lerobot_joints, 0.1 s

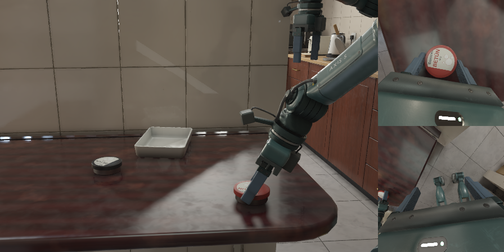R joints 117 7 -90 82 116 -97 76, 414 34 1077, 0 0 -100, 0 -100 0, 110. L joints 26 117 -62 130 57 -34 65, 311 485 844, 42 17 -89, 35 -94 -1, 74. Torso joints 326. Camera -50 1094 1165, 64 -73 -26, -75 -66 -1
{"right_j1.pos": 116.8, "right_j2.pos": 7.3, "right_j3.pos": -90.2, "right_j4.pos": 82.0, "right_j5.pos": 116.0, "right_j6.pos": -96.6, "right_j7.pos": 76.3, "right_grip.pos": 100, "left_j1.pos": 26.4, "left_j2.pos": 117.5, "left_j3.pos": -61.7, "left_j4.pos": 130.4, "left_j5.pos": 57.4, "left_j6.pos": -34.1, "left_j7.pos": 65.3, "left_grip.pos": 67, "t1.pos": 326.2}

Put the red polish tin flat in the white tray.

{"right_j1.pos": 116.9, "right_j2.pos": 6.8, "right_j3.pos": -90.2, "right_j4.pos": 81.2, "right_j5.pos": 116.1, "right_j6.pos": -96.9, "right_j7.pos": 76.0, "right_grip.pos": 100, "left_j1.pos": 25.4, "left_j2.pos": 116.0, "left_j3.pos": -62.0, "left_j4.pos": 129.0, "left_j5.pos": 58.3, "left_j6.pos": -33.4, "left_j7.pos": 64.0, "left_grip.pos": 58, "t1.pos": 325.0}
